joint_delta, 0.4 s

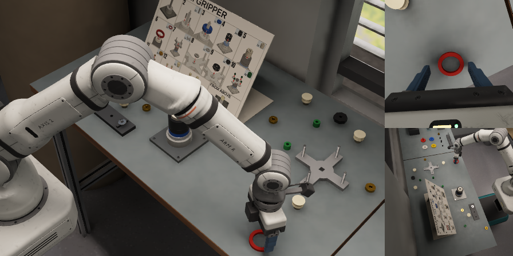R joints 53 45 90 0 45 -23, 420 -474 33, 0 1 -100, -51 -86 -1, 76. Torso joints 517. Base. Camera -181 -833 1068, 50 49 -71, 70 -72 0

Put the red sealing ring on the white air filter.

R504513503500484497500
